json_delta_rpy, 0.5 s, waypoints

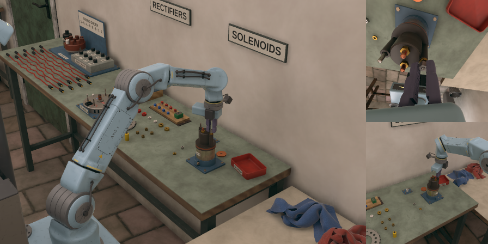R 660 52 167, -1 0 -100, 44 -90 0, 12. Camera -399 -1164 1080, 53 70 -48, 79 -61 -1

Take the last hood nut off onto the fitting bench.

{"arm": {"position": {"x": 2.9, "y": 4.2, "z": 0.1}, "rotation": {"roll": 0.5, "pitch": 0.0, "yaw": 59.4}, "grip": 0.10}}
